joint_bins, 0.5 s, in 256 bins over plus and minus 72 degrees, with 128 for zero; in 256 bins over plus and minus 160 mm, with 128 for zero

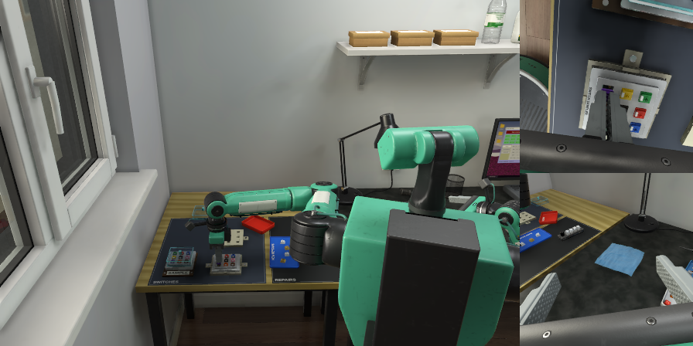R joints 29 34 -19 134 -117 64 -11, 516 -90 245, 51 80 -31, 86 -48 17, 110. L joints 77 3 95 120 103 93 -13, 273 614 53, 0 0 -100, 94 35 0, 3. Torso joints 517. Base. Camera -805 72 924, 86 31 -42, 33 -94 -1

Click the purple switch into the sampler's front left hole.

128 128 128 128 128 128 128 255 127 128 130 127 130 127 129 10 128 128 128 128
